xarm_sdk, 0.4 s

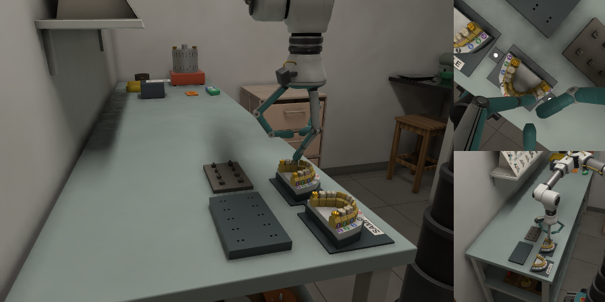R 370 -57 65, 1 1 -100, 24 -97 -1, 11, tips 0 5 196, 13 8 146, -14 8 146. Base. Camera 606 518 311, -15 -92 -36, -99 16 -1
arm.set_servo_cartesian([370.3, -57.5, 64.7, -179.6, -0.5, 14.1])
arm.set_gripper_position(54)
arm.move_thumb(0.0, 4.5, 196.4)
arm.move_index(13.4, 8.0, 145.7)
arm.move_middle(-13.6, 8.2, 145.8)
base.move(0.0, 0.0, 0.0)

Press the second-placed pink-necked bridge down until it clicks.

arm.set_servo_cartesian([373.0, -62.7, 71.7, -179.9, 0.0, 14.0])
arm.set_gripper_position(43)
arm.move_thumb(0.0, -1.5, 201.3)
arm.move_index(13.5, 8.1, 145.6)
arm.move_middle(-13.7, 8.3, 145.7)
base.move(-0.1, -0.2, 0.0)
